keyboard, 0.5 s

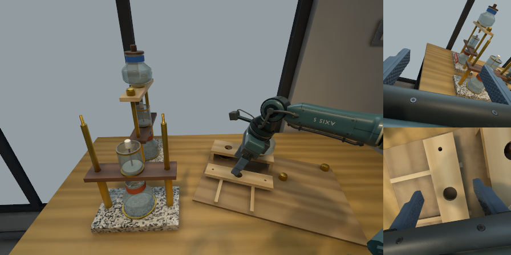R 146 382 471, -34 93 11, 31 0 95, 78. L -416 193 106, 8 7 99, 98 -16 -7, 110. Base. Head -28 29. Camera 462, 0 48 88, 100 0 0

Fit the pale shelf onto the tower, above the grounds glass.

R> a10 f27 w4 l1
